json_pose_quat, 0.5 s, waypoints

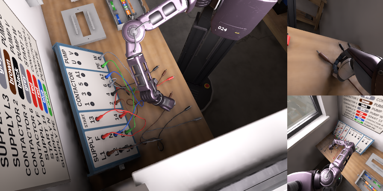R 412 -144 3, -17 -1 -99, -4 100 0, 0, tips 15 37 91, 15 49 91, 6 38 53, -8 36 47, -18 35 43. Base. Camera 750 -201 958, -33 -7 -94, -32 95 4
{"arm": {"position": [0.412, -0.144, 0.003], "rotation": [0.084, 0.021, -0.996, 0.001], "gripper": 0.000, "thumb": [0.015, 0.037, 0.091], "index": [0.015, 0.049, 0.091], "middle": [0.006, 0.038, 0.053], "ring": [-0.008, 0.036, 0.047], "little": [-0.018, 0.035, 0.043]}, "base": [0.000, 0.000, 0.000]}

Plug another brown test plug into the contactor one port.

{"arm": {"gripper": 0.010, "thumb": [0.014, 0.023, 0.092], "index": [0.014, 0.055, 0.091], "middle": [0.006, 0.038, 0.060], "ring": [-0.008, 0.034, 0.053], "little": [-0.018, 0.033, 0.050]}}
